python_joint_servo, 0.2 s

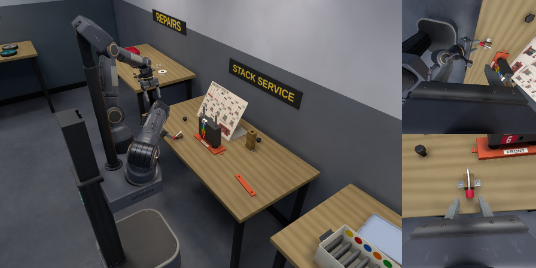R joints -49 101 22 57 -101 62 -60, 437 295 773, 69 0 -72, 0 -100 0, 44. L joints 2 13 -31 99 6 67 61, 384 374 1046, 3 -30 -95, 100 9 0, 76. Torso joints 559. Base. Camera -243 -1134 1897, 45 68 -58, 83 -55 0
right.servo_j([-0.856, 1.760, 0.384, 1.003, -1.758, 1.079, -1.046])
right.gripper.move(0.044)
left.servo_j([0.031, 0.224, -0.547, 1.734, 0.098, 1.163, 1.058])
left.gripper.move(0.076)
torso.move(0.559)
base.move(0.000, 0.000, 0.000)

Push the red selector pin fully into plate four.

right.servo_j([-0.853, 1.767, 0.382, 0.994, -1.759, 1.074, -1.049])
